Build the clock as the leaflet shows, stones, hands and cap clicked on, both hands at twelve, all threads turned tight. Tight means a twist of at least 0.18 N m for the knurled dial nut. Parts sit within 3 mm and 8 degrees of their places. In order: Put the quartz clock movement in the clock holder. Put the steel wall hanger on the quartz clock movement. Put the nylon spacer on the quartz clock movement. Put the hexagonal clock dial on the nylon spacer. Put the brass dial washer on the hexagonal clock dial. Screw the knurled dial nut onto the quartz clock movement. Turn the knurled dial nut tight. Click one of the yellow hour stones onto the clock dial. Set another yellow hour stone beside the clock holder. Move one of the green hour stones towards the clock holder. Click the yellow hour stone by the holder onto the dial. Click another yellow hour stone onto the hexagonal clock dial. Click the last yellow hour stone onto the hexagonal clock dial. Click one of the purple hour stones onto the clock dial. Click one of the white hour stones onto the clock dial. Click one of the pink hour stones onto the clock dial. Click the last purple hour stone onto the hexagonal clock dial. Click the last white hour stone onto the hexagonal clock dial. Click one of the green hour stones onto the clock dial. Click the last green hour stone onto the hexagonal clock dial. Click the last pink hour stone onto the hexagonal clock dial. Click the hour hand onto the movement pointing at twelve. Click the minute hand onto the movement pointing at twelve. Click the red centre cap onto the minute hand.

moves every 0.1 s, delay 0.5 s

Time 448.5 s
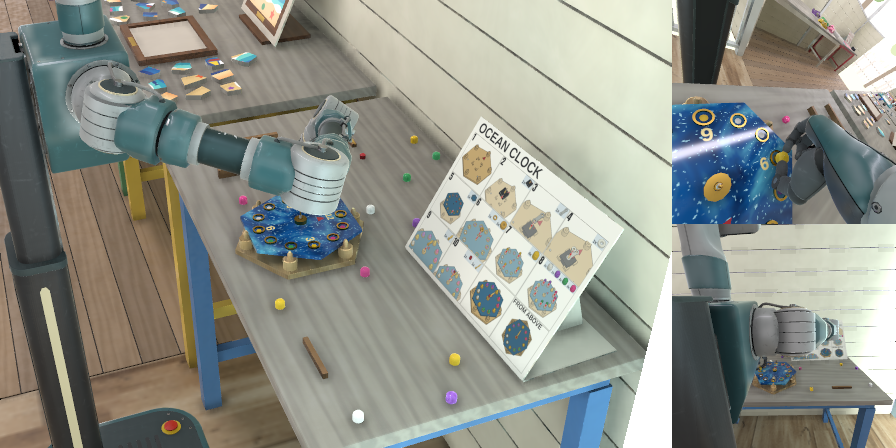C533 R471749658500600500412500548006t518531606i518559608m507545564r490543557l478542552e488686570

R499507500
R499507500
R499510500t500503499i501494498
R499510500t500504499m500500499r500500499
R498509500i501492497l501500499
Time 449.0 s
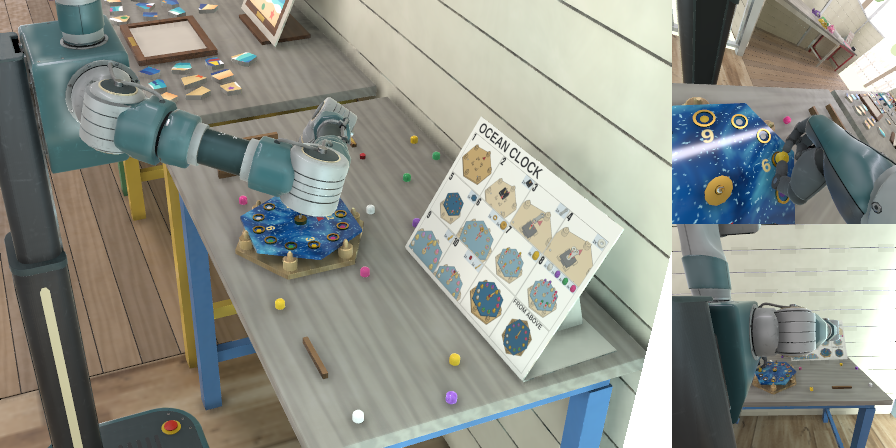C533 R470750657500600500412500548006t518531606i518559608m507545564r490543557l478542552e487687570

R498503500t500505498
R498497500t500506497i502491497
R498494500t500507496
Ri502490495
Rt500503498i501493496
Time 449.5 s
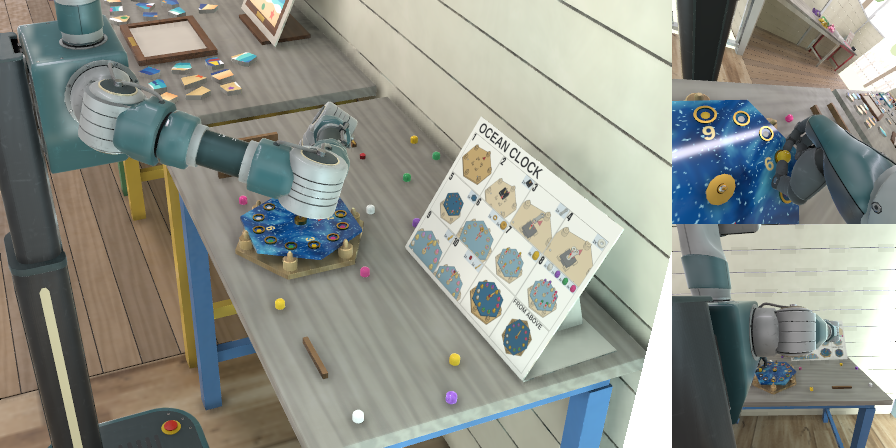C533 R470752657500600500412500548006t518531606i518560607m507545563r490543556l478542551e487688570

Rt500501499i500495497
hold
hold
R500502499i501494497
R501505498
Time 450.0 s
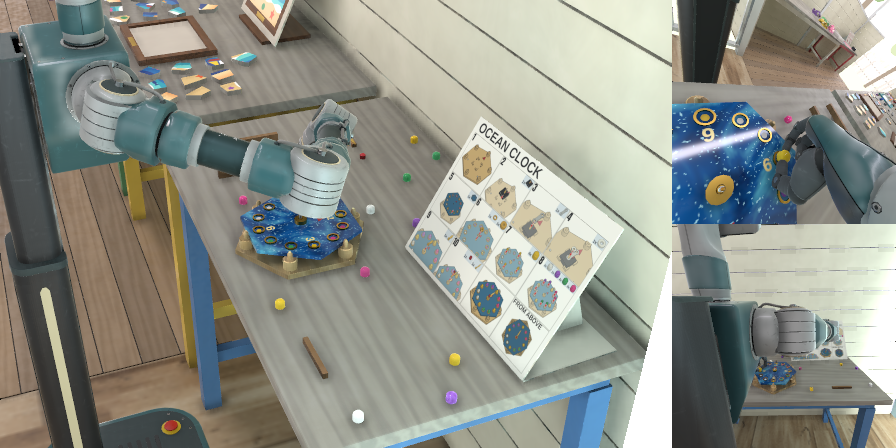C533 R470750657500600500412500548005t518532606i519560608m507545563r490543556l478542551e487688569

R500508498t499502498
R500509499i501493497
Rt500504498
Ri501492498
R499500499t500505497i501491497
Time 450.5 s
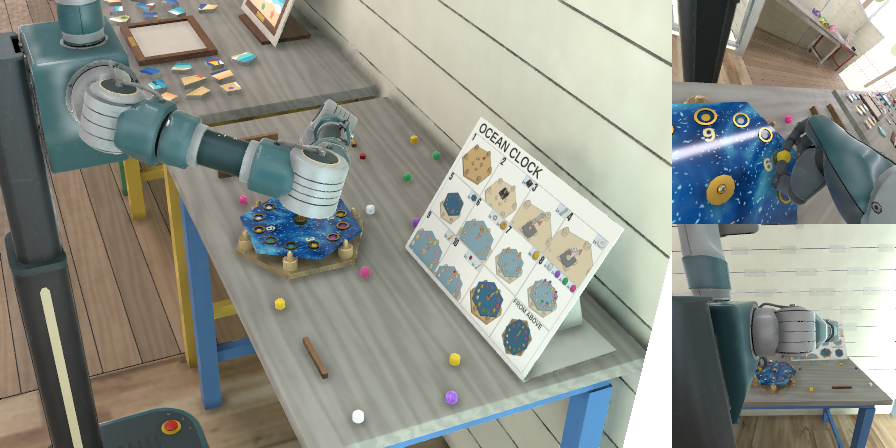C533 R471751657500600500412500548006t518532606i518560608m507545563r490543556l478542551e487688569

R499494499t500506497i501490497e501494499
R499494499i502490496
Ri502489495
hold
R499499501
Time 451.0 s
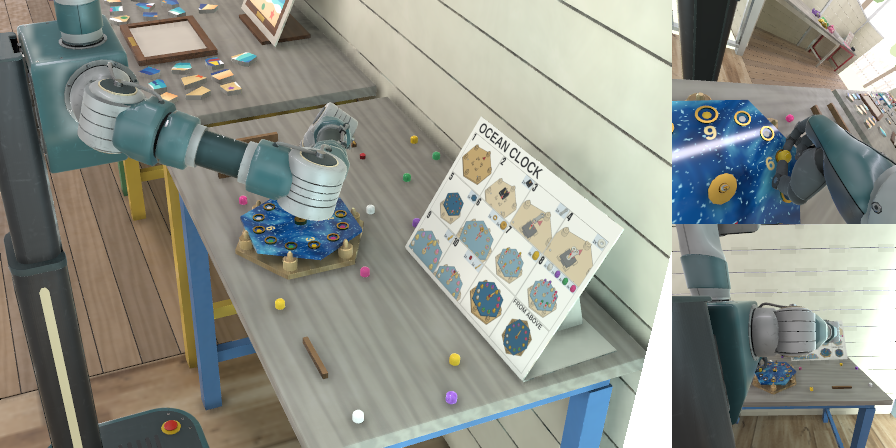C533 R471752657500600500412500548006t518532606i518560607m507545563r490543556l478542551e487689569

Rt500505497i502491495
Rt500502498i501494496
Rt500501499i501494497
R499496500
R499492500l500500501
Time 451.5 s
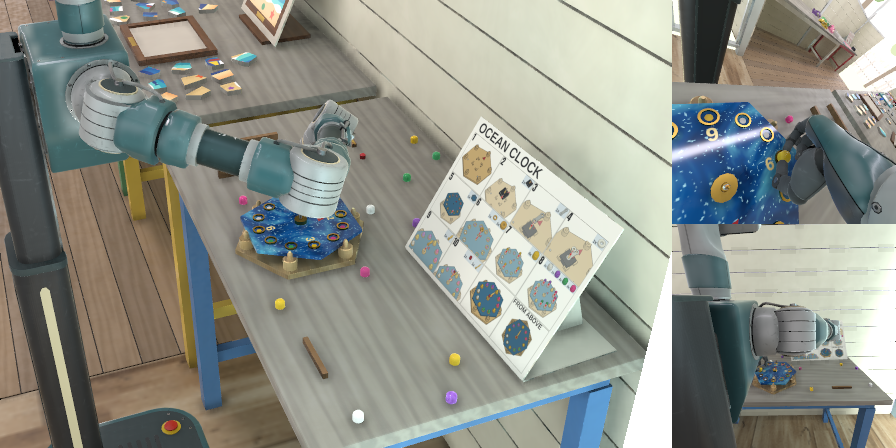C533 R471750656500600500412500548006t518532606i518560608m507545563r490543556l478542551e487687569

R499493501
R498497501
Rt499502498
hold
Rl500500499
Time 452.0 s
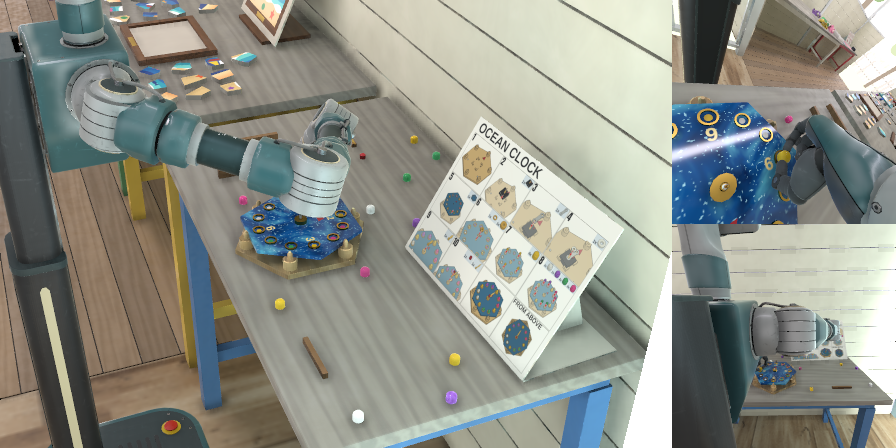C533 R471749656500600500412500548006t518531607i518560608m507545563r490543556l478542551e487686569

hold
Rt500503498i501493497
hold
hold
R499500500505500497500i502493496
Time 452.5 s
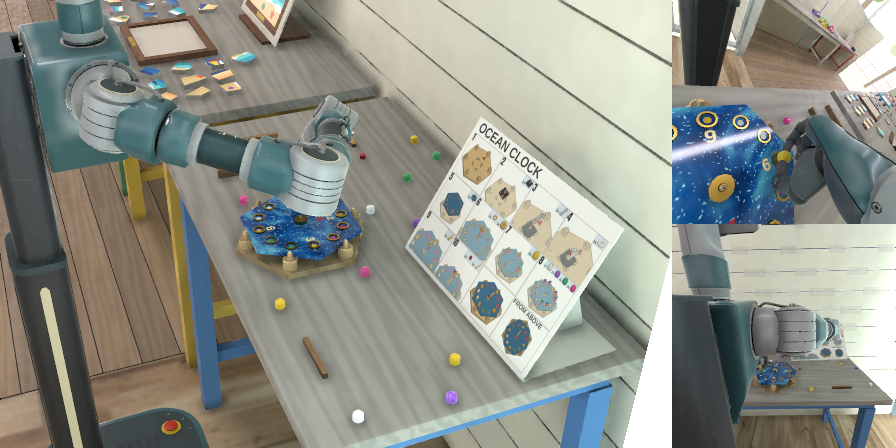C533 R471748656500600500412500548006t517532606i518560608m507545563r490543556l478542551e487686569

R499500499511499494500
R498500498514499492500t500504498
R498500498514500492500i501492496
R498500499514500492500t500504497
R498501499513500492500
R498505500508500495500
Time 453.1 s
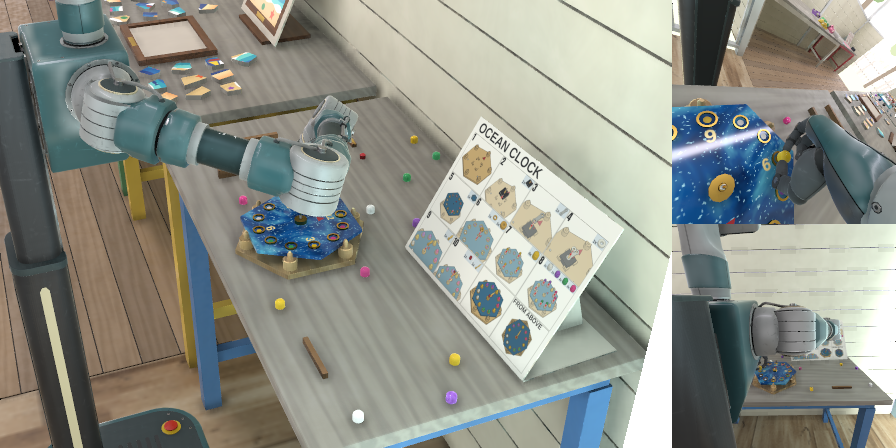C533 R471748657503600504412500548006t518532607i519560608m507545563r490543556l478542551e486687565

R499509501
R499510501
R499509501
R498511499t500505497i501491495
R498514499
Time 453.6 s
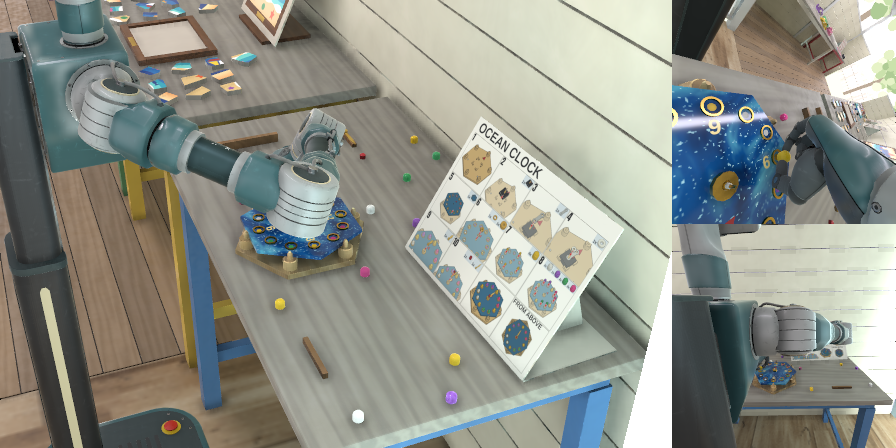C533 R471748657516595528412501548006t518532607i519560608m507545563r490543556l478542551e482689555

R498514499t501506497i502490496
R498512499t501507496i502490497
R498505499t501507497
R498499498e501495498
R498498498
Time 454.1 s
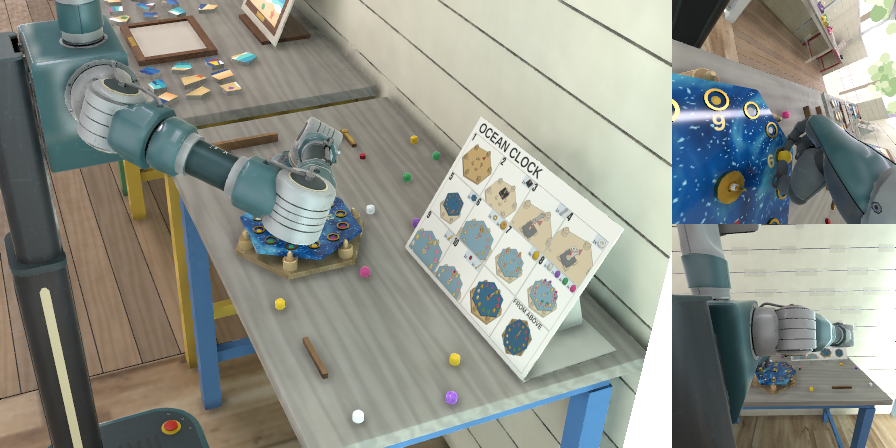C533 R471751657516594529412500548006t517532606i518560606m507545563r490543556l478542551e482691555

R498498499500500499500
Rt500506496i501492496
Rt500505497
Rt500501498i500495497
R499501500498500501500
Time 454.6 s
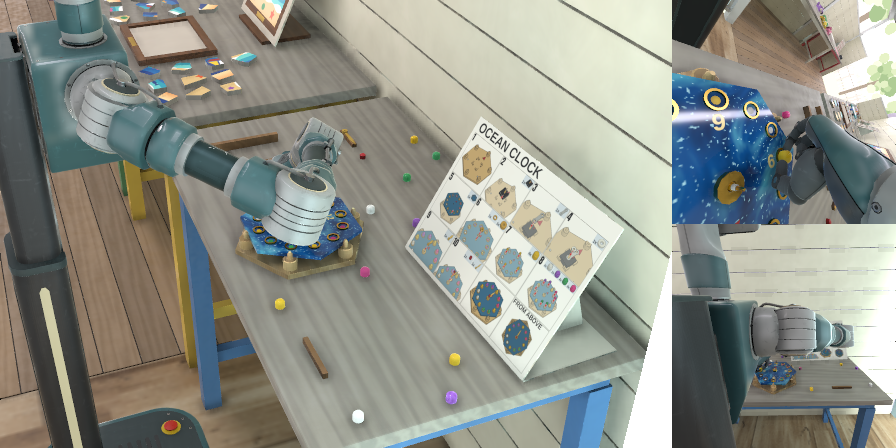C533 R471751657515595528412500548006t518532607i519560607m507545563r490543556l478542551e482690555

R498504500494500503500l501500501
R498507500493500503500i501495498m500500501
R498513500495500502500t500502499
R498515500t500504498i501494498
R498515499t500505498m500500499
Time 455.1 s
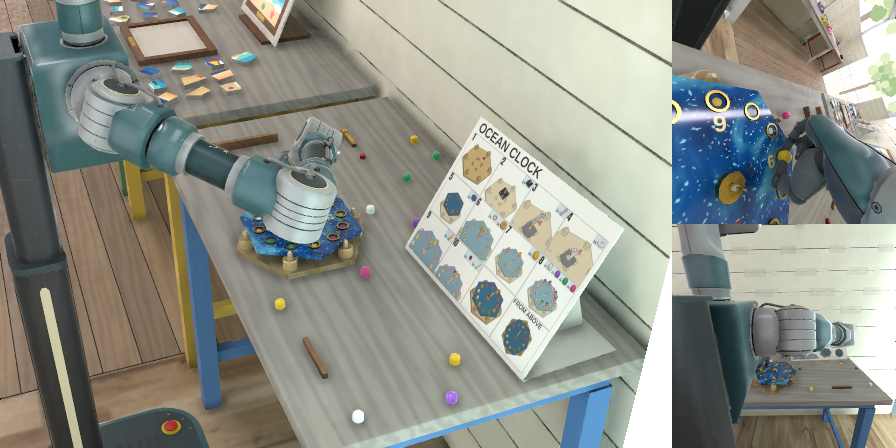C533 R471751657516595529412500548006t518532606i518560608m507545563r490543556l478542551e482689555

R498509499t500505498i501493500
R498500499t500506498i501492500
R498496499t500507497i501491498
Ri502491497
R498498500t500506496l500500499
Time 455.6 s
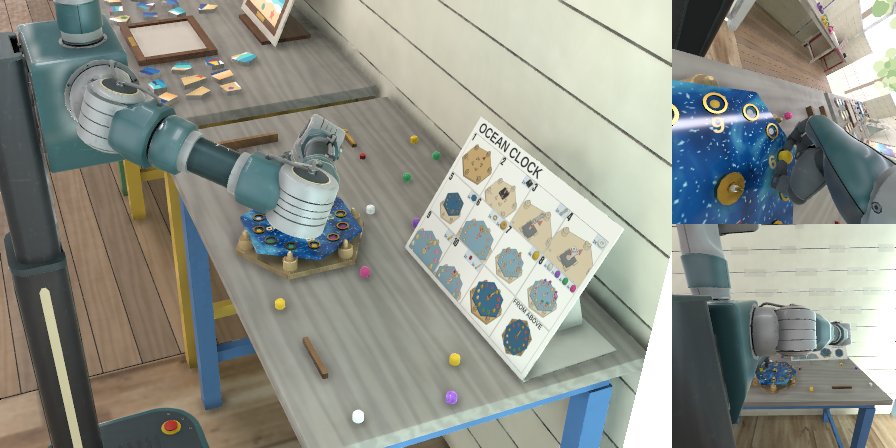C533 R471752657513597523412500548006t519531605i519560605m507545564r490543556l478542551e483690558

Rt499504498i501493497
hold
hold
R497500500t500504497
R496501500
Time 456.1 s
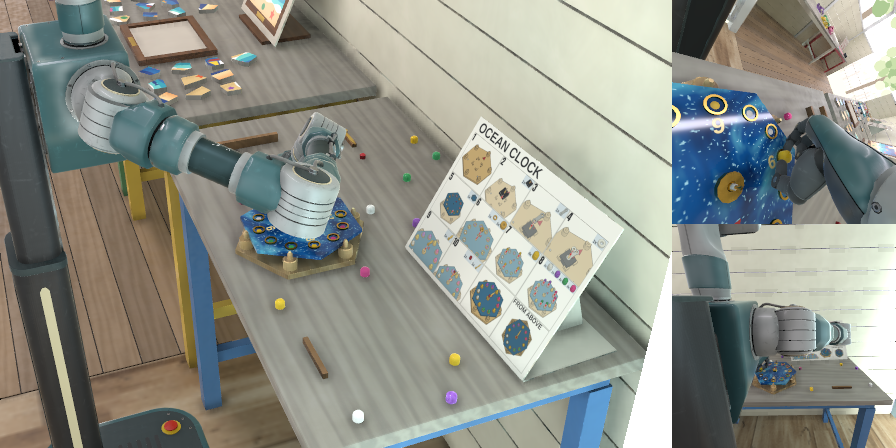C533 R471751656513597521412501548005t519532606i519560607m507545563r490543556l478542551e484689558

Ri502492495
hold
hold
R499500501i501491496
Rt500503498i501493496
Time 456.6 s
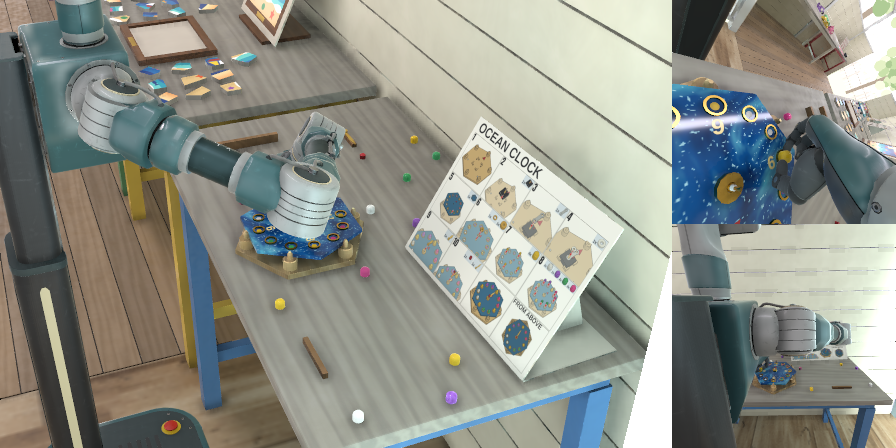C533 R470751656513597522412501548005t518532606i518560608m507545563r490543556l478542550e483689558

Rt500501499i501494497
Rl501500501
Rm500500501
hold
R499499500
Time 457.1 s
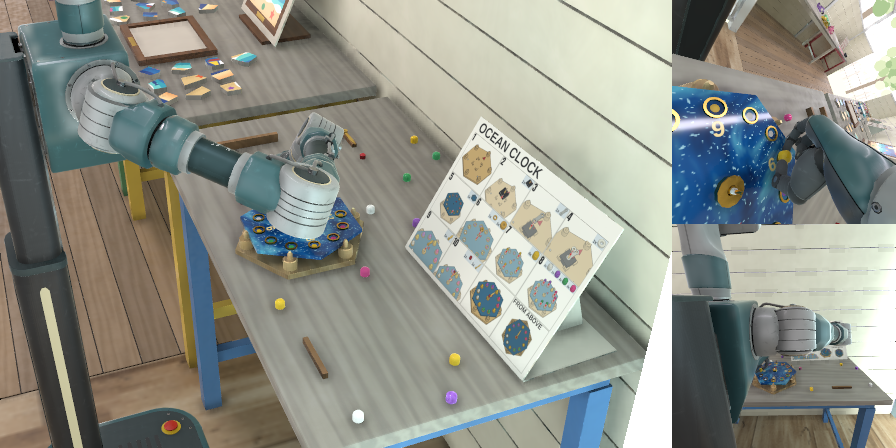C533 R470751656513597522412501548005t518532606i518560608m507545563r490543556l478542550e483689558

R499498500
R500498502
R500499505i501493497m500500499
R500500506
Rt500502498i501493496
R499501501
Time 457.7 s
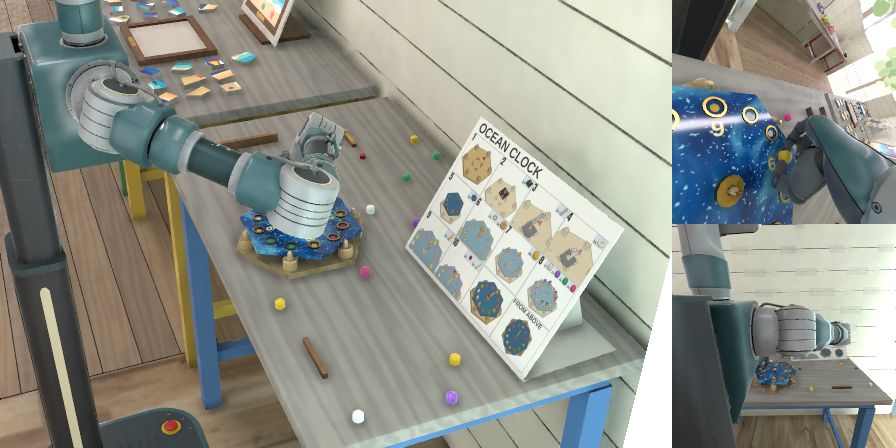C533 R470751656513597522412501548006t518532607i519560608m507545563r490543556l478542551e483689558

hold
hold
hold
hold
hold
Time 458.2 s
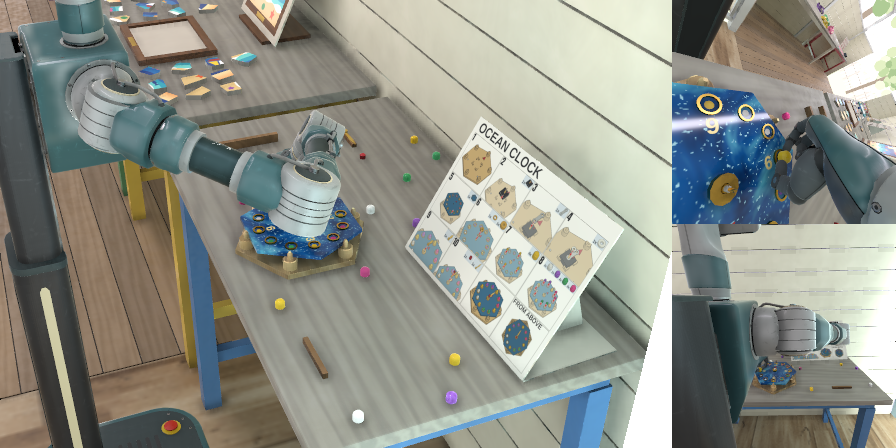C533 R471751658513597521412501548006t519531607i518559608m507545563r490543556l478542551e484689559

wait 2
R499500501502500500500
R499500501503500499500
R498501500503500499500
hold
R499501500
Rt499501499i501494497
hold
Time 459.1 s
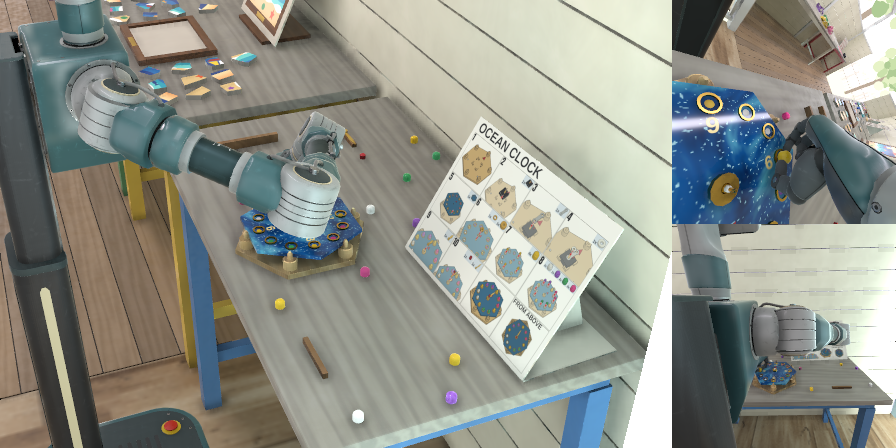C533 R471751658513596524412500548006t519531607i518559607m507545563r490543556l478542551e483690558

Rt499503499i501493496
Ri502492496
Rt500505498i502491495
Rt500506498i502490495
Rt500503499i500495498
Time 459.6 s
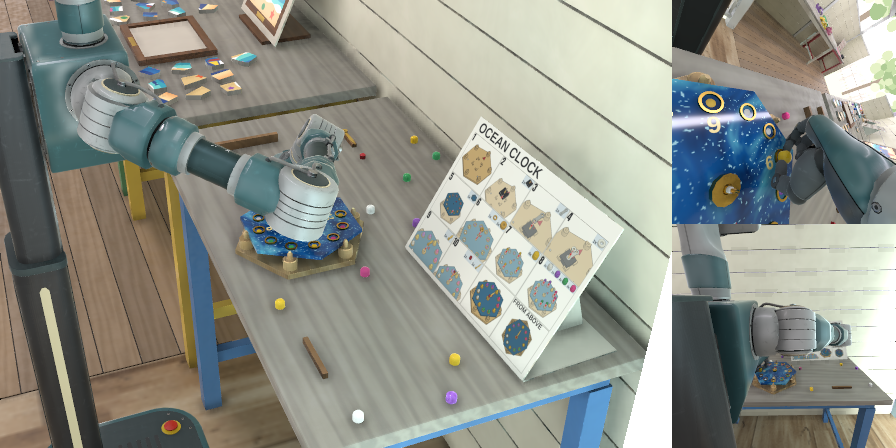C533 R471751658513596525412500548006t518531606i518559607m507545563r490543556l478542551e483690558

Rt500499500i499500500
R499501501i500501500
Rt500498500i500502500
Rt500497500i500503500
Rt500496500i500503500
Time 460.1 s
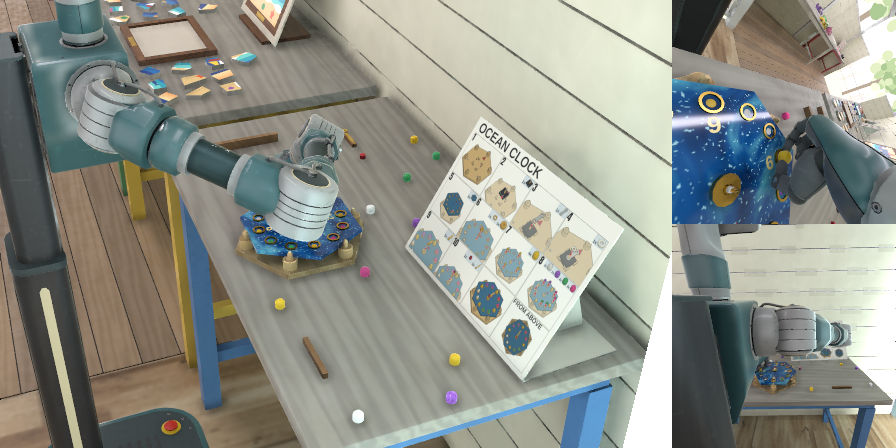C533 R471751658513596525412500548006t518532607i518560607m507545563r490543556l478542551e483690557

Rt499493501i499509501m500499504r500498503l500499501
Rt499496500i498510501m500498507r500497504l501498505
Rm500499508r500498507l500499504
Ri499502500m500500506l500499503
Ri500499500m500500505r500500504l500500502
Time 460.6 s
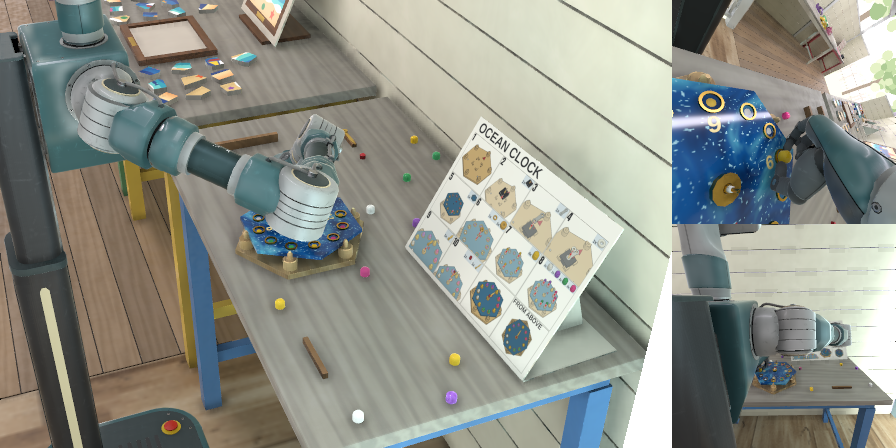C533 R471751658513596525412500548011t518528607i518562607m507545563r490543556l478542551e483690558

hold
Rr500500502l500500502
Rr500500502
R499499501498500501500l500500502
R499498501494500503500
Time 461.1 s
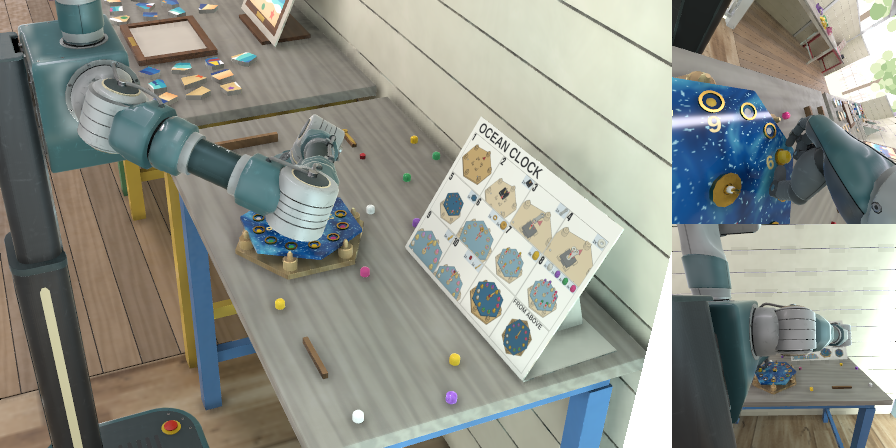C533 R471751658513596525412500548018t517524607i517571608m507543573r490540564l478540556e483690558

R499498502489500506500l501500501
R499498502486500508500
R499498502486500508500l501499501
R500497502488500506500
R499498501491500504500
hold
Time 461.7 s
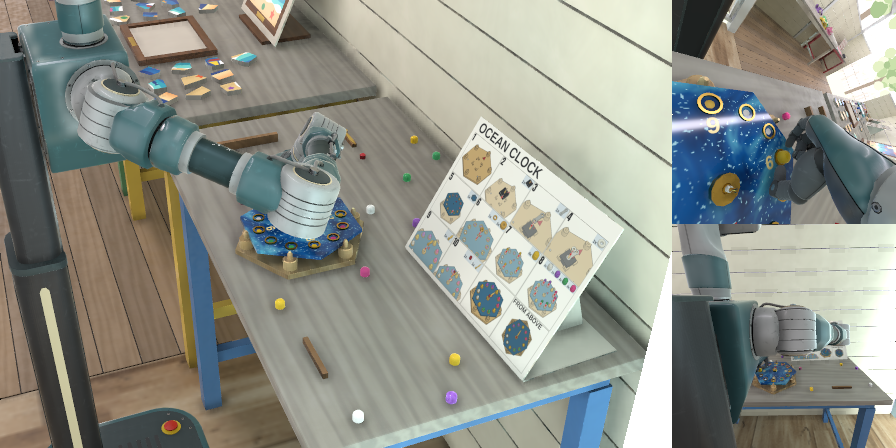C533 R471751658509598518412500548018t517524607i517570608m507543574r490540566l478540559e484690561

hold
hold
hold
hold
Rt500505500i500495500
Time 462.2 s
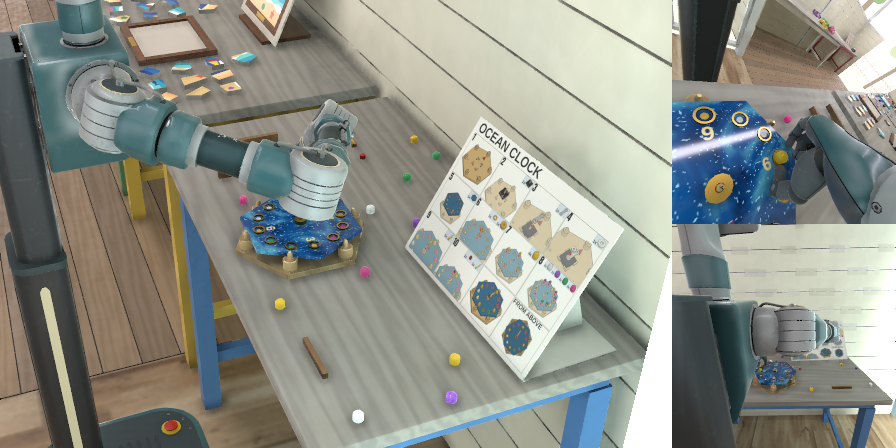C533 R470750657500600500412500547018t517524607i517570608m507543574r490540566l479539560e487689570

hold
Ri500495500
Ri500495500
Rt500501500i501495500
Rt500502500i501495500
Rt500503500i500495500
Rt500504500i500495500
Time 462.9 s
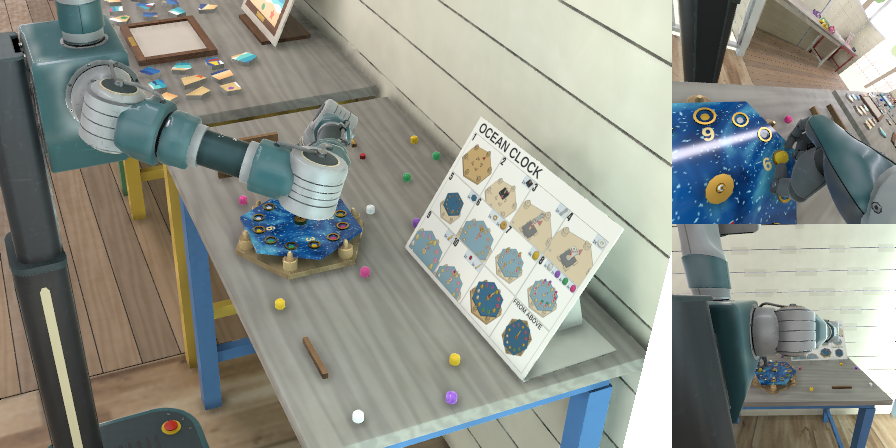C533 R471750657500600500412500547011t517528607i517565608m507543574r490540566l479539560e487689570

Rt500501499i500498499
Rt501504497i501495497m500500498r500500497l500500498
Rt501508496i502492495m500500497
Rt501508496i502492495m500500497r500500497l501500497
Rt501509496i502489495m500500497r500500497l501501497
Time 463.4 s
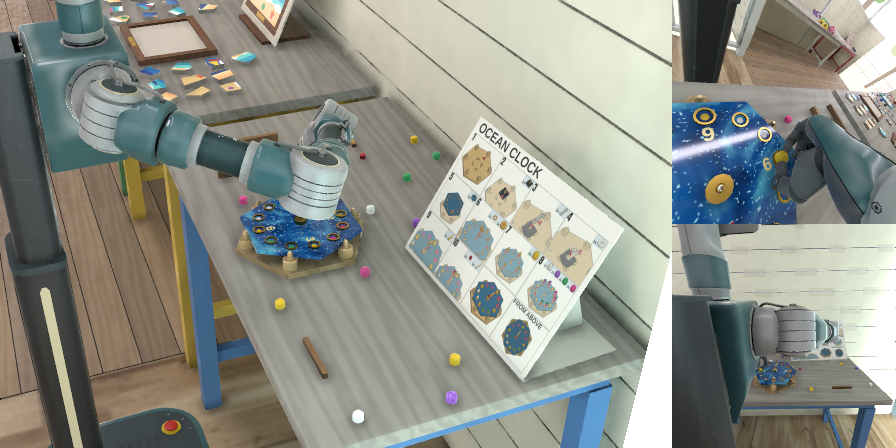C533 R470750657500600500412500547006t517531607i518559609m507543574r490540566l479539560e487689570

Rm500500497r500500497
Rm500500497r500500497l500500498
Ri502489494m500500497r500500497l500500498
hold
Rm500500497r500501497l500501498
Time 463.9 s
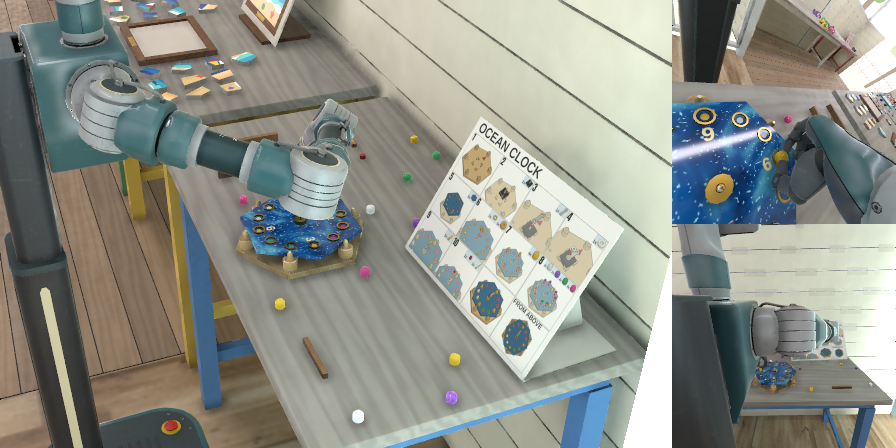C533 R471750657500600500412500547005t518532606i519560608m507543570r490540563l479539557e487689570

hold
hold
R499502500m500501498r500501499l500501498
R499505500
R499508500
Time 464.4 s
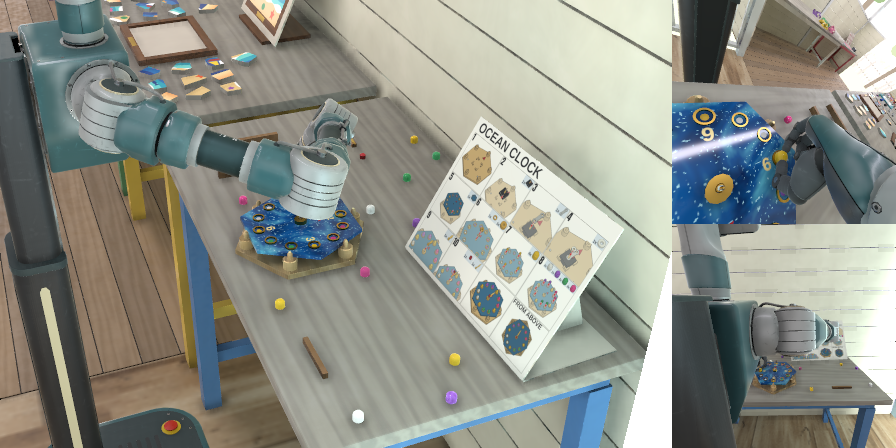C533 R471750657500600500412500547004t518532607i519559609m507543566r490540559l479540553e487688570

R499511500m500501499r499501499l500501500
R499512500
hold
R498506500
R498500500e501496499
R498498500
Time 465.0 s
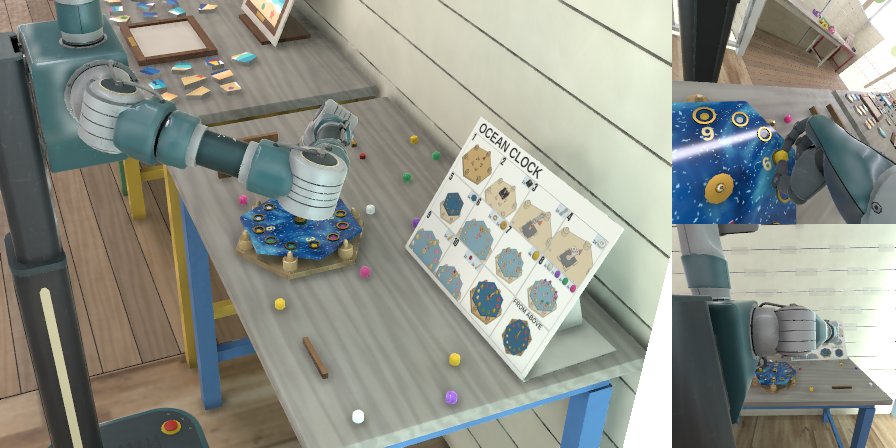C533 R471751658500600500412500548005t518532606i519560608m507545563r490542557l478541551e487689570

R498498500
hold
hold
hold
R497500500
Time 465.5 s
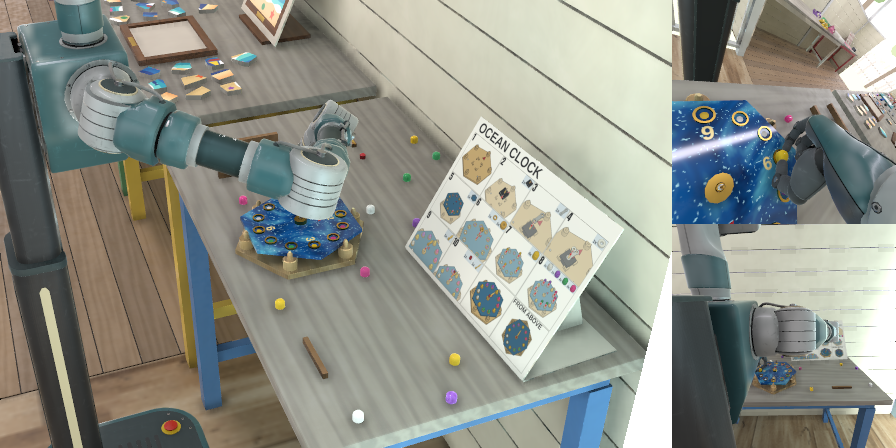C533 R471751658500600500412500547005t518532606i519560609m507545563r490542556l478542551e487688570

R496500499
hold
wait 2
R499500501
hold
hold
